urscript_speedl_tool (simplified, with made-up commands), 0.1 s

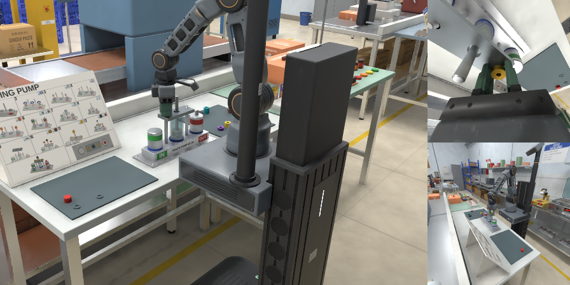R -147 570 1460, 0 100 0, 20 0 -98, 25. Base. Camera 730, 2 43 90, 100 -4 0

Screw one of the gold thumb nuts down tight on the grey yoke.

speedl(in_tool([-0.006, 0.007, 0.011, 0.00, 0.00, 1.77]), a=5)
rq_move(160)
set_base([0.000, 0.000, 0.00])
